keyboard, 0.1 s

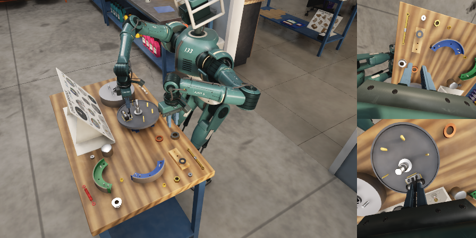R -257 805 1010, 1 100 0, 28 0 -96, 4. L -21 740 803, 0 100 1, -86 1 -51, 22. Base. Camera 947, 0 67 75, 100 -1 0

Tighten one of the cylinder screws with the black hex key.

R> d1 e12 x4
